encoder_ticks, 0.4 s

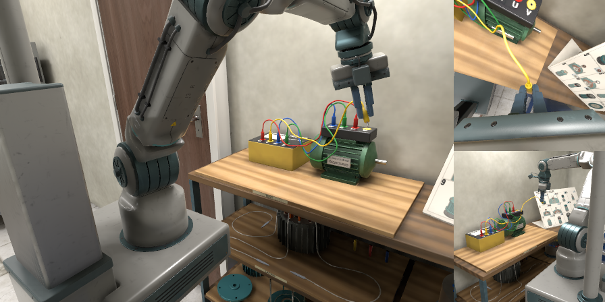R joints 103 39 91 100 -48 70 -27, 435 -339 259, 21 -17 -96, 37 -90 24, 11. Torso joints 523. Camera -292 -500 406, 74 59 -31, 61 -79 -6
3222,2491,3083,3187,1498,2843,1739,11,523

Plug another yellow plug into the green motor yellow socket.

3178,2532,3076,3168,1511,2716,1888,0,523
